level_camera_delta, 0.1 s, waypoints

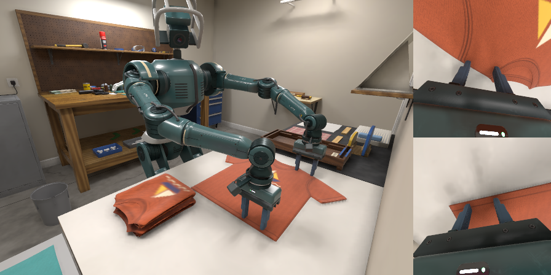R 141 412 444, 0 100 1, -71 0 70, 50. L 418 412 727, 0 100 0, -72 0 69, 51. Base. Camera 430, 1 35 94, 100 -1 0

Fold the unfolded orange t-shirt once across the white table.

R500503500500499501500 L499504499501501501500 B501500500
